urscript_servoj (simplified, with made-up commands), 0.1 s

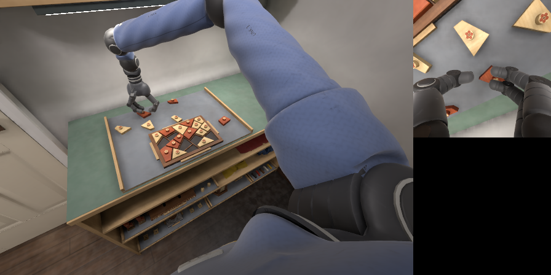R joints 108 19 -121 78 -70 22 93, 912 -122 892, -1 0 -100, 58 82 -1, 29, tips 0 -27 159, 15 25 160, -15 25 160. Torso joints 618. Base. Camera 127 -45 1434, 59 -35 -73, -51 -86 0
servoj([1.8895, 0.3332, -2.1126, 1.3567, -1.2139, 0.3818, 1.6269])
rq_move(206)
set_thumb([0.000, -0.027, 0.159])
set_index([0.015, 0.025, 0.160])
set_middle([-0.015, 0.025, 0.160])
set_torso([0.618])
set_base([0.000, 0.000, 0.0000])

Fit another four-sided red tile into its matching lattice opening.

servoj([1.8638, 0.2762, -2.1282, 1.2399, -1.2032, 0.4009, 1.5676])
rq_move(205)
set_base([0.000, 0.000, 0.0003])
